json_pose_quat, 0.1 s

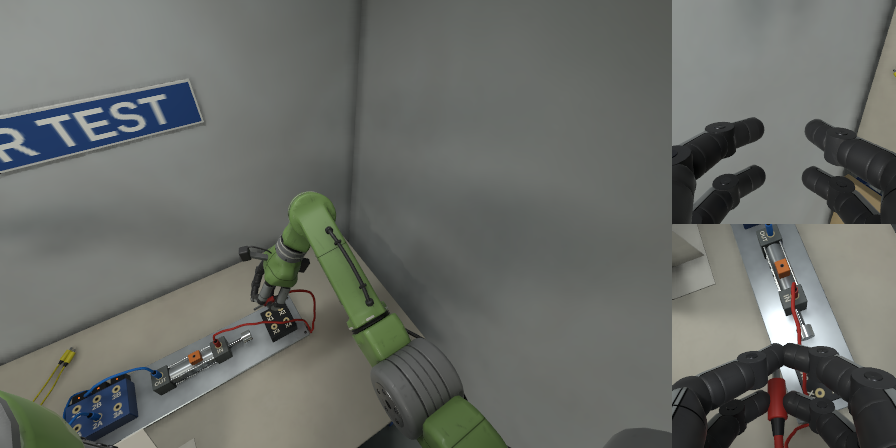R 436 177 281, -17 47 -87, 97 25 -6, 0, tips 18 -5 145, 18 5 145, -18 6 145, -18 -17 147. L 297 717 487, 59 49 -65, -50 -41 -76, 26, tips 18 21 146, 18 -21 147, -18 -21 147, -18 21 147. Base. Camera 112 6 874, 68 2 -73, 3 -100 0
{"right": {"position": [0.436, 0.177, 0.281], "rotation": [0.220, -0.598, -0.759, -0.134], "gripper": 0.000, "thumb": [0.018, -0.005, 0.145], "index": [0.018, 0.005, 0.145], "middle": [-0.018, 0.006, 0.145], "ring": [-0.018, -0.017, 0.147]}, "left": {"position": [0.297, 0.717, 0.487], "rotation": [0.380, -0.822, 0.385, -0.178], "gripper": 0.026, "thumb": [0.018, 0.021, 0.146], "index": [0.018, -0.021, 0.147], "middle": [-0.018, -0.021, 0.147], "ring": [-0.018, 0.021, 0.147]}, "base": [0.000, 0.000, 0.000]}

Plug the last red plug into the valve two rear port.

{"right": {"position": [0.469, 0.145, 0.280], "rotation": [0.161, -0.652, -0.730, -0.128], "thumb": [0.018, 0.017, 0.131], "index": [0.018, -0.027, 0.122], "middle": [-0.018, -0.027, 0.123], "ring": [-0.018, 0.023, 0.123]}}
